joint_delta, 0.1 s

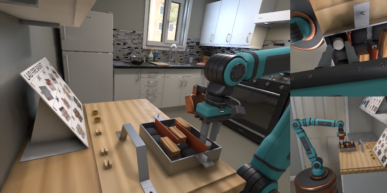R joints -8 -24 122 0 82 85, 407 48 82, 0 0 -100, 98 22 0, 33. Camera 716 420 355, -22 -92 -32, -98 20 7

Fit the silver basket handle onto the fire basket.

R508521428500551492500
